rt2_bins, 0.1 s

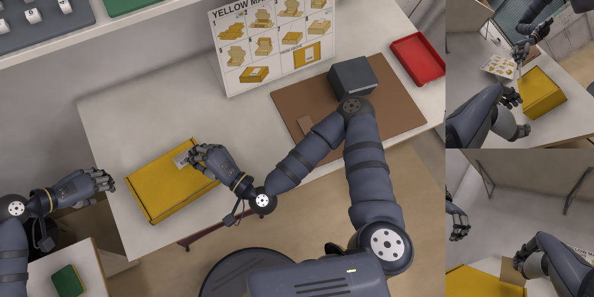R 484 1 1032, 67 47 -57, 65 -1 76, 0, tips 15 40 124, 21 51 126, 4 53 126, -12 47 121, -27 49 109. L 522 252 1012, 2 -26 -97, -8 96 -26, 45, tips 15 -17 125, 21 -77 125, 4 -77 125, -12 -78 121, -28 -79 109. Base. Camera 173 81 1945, 31 -18 -94, -49 -87 0

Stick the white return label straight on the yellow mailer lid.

0 126 142 127 129 130 129 255 128 128 128 128 128 128 128 128 128 128 128 128 128 128 128 128 128 128 128 128 128 135 128 128 128 128 128 128 128 128 128 128 128 128 128 128 128 128 128 128
